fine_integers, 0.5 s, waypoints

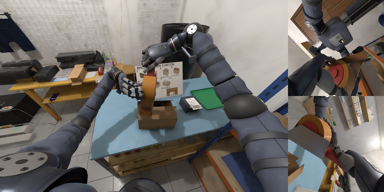R 572 136 1169, 26 44 -86, -59 78 22, 0, tips 65 96 78, 22 55 87, 5 48 79, -12 44 72, -30 52 78. L 431 118 1140, 6 -100 2, 98 5 -17, 96, tips 17 11 123, 22 -105 125, 5 -105 126, -11 -102 122, -27 -98 106. Base. Head 17 43. Camera 130 25 1398, 70 22 -68, 30 -96 0
57224,13569,116882,-7926,25861,5028,0,6479,9636,7834,2217,5481,8656,508,4790,7878,-1174,4434,7249,-2971,5151,7756,43125,11813,114039,10639,13337,-13035,9600,1741,1130,12293,2216,-10453,12467,491,-10472,12576,-1113,-10167,12189,-2737,-9757,10563,0,0,0,3002,7494

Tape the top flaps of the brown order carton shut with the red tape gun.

56953,13852,116760,-8126,25795,5002,0,6435,9543,7929,2202,5231,8223,511,4656,7347,-1176,4455,6874,-2974,5019,7482,43155,11894,114213,10664,13295,-12928,8664,713,-2579,12371,1990,-7053,12874,486,-8718,12592,-997,-9231,12307,-2735,-9753,10566,29,1,0,2985,7493
